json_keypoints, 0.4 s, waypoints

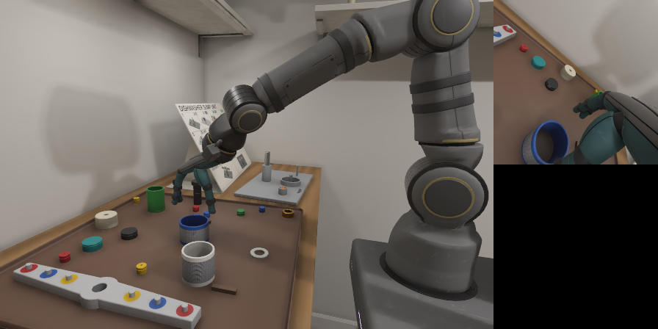R 495 50 80, 0 0 -100, 96 -29 0, 79, tips 12 -6 104, 20 85 106, 6 85 105. Base. Camera 260 514 283, 26 -94 -23, -96 -27 3
{"arm": {"points": [494.6, 49.9, 200.1, 447.6, 63.6, 79.9, 542.1, 35.5, 80.2], "thumb": [12.2, -5.9, 104.0], "index": [20.5, 85.1, 105.7], "middle": [5.7, 85.4, 104.7]}, "base": [0.0, 0.0, 0.000]}

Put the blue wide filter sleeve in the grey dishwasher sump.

{"arm": {"points": [493.4, 54.7, 190.4, 446.2, 68.9, 70.4, 540.9, 40.6, 70.5], "thumb": [12.2, -6.2, 104.0], "index": [20.4, 85.0, 105.9], "middle": [5.6, 85.6, 104.7]}, "base": [-0.1, 0.1, 0.000]}
